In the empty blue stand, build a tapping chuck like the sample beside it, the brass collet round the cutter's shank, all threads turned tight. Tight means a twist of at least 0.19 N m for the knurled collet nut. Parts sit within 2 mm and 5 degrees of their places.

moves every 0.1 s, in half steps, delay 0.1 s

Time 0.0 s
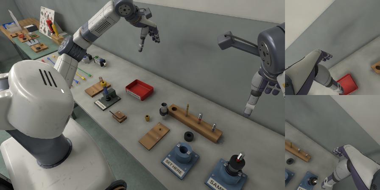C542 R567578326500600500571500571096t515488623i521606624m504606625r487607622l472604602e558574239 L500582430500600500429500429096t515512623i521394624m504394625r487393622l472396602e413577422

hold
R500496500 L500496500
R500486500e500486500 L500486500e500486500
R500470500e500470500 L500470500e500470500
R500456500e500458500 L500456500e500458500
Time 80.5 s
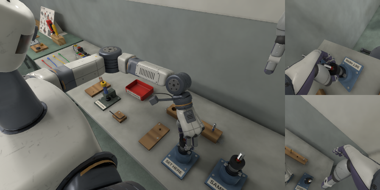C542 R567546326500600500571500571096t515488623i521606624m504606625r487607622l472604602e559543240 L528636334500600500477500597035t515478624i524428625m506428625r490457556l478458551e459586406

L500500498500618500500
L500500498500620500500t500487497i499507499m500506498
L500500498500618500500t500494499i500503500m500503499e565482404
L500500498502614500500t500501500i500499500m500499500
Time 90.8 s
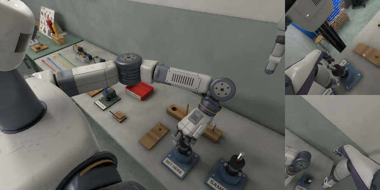C542 R567546326500600500571500571096t515488623i521606624m504606625r487607622l472604602e559543239 L528629334500600500586500551059t515490624i524416626m507417625r490460565l479461559e480579379

L484438501500472500500e477466539
L464442503500474500500e466470554
L442442505500474500500
L434446507498472500500
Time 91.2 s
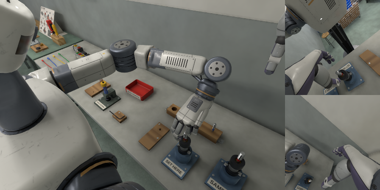C542 R567547326500600500571500571096t515488623i521606624m504606625r487607622l472604602e559543240 L524615334501600500574499567059t515490624i524416626m506416625r490460566l479461559e476570387

L440454505498472500500
L456468502498476502500
L470478502500480502500
L486488501500488502500e485508517
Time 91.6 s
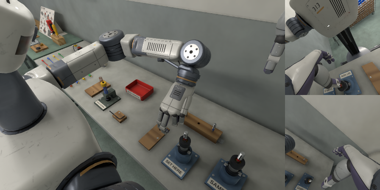C542 R567546326500600500571500571096t515488623i521606624m504606625r487607622l472604602e559543240 L511605335500600500559500581059t515490624i524416626m506416625r490460566l479461559e465565401

L494496501500494500500e495506507
Le498504502
hold
hold
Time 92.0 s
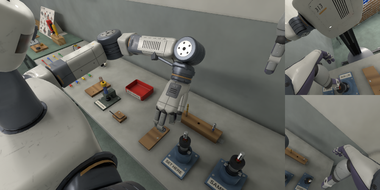C542 R567547326500600500571500571096t515488623i521606624m504606625r487607622l472604602e559543240 L510604335500600500555500583059t515490624i524416626m506416625r490460566l479461559e464566402

hold
hold
hold
hold
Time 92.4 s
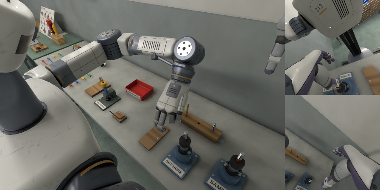C542 R567546326500600500571500571096t515488623i521606624m504606625r487607622l472604602e559543240 L510604335500600500555500583059t515490624i524416626m506416625r490460566l479461559e464566402

hold
hold
hold
hold
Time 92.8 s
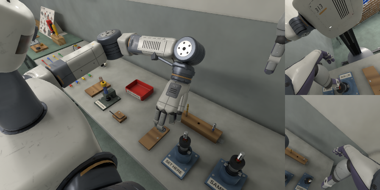C542 R567546326500600500571500571096t515488623i521606624m504606625r487607622l472604602e559543240 L510604335500600500556500583059t515490624i524416626m506416625r490460566l479461559e464566402

done
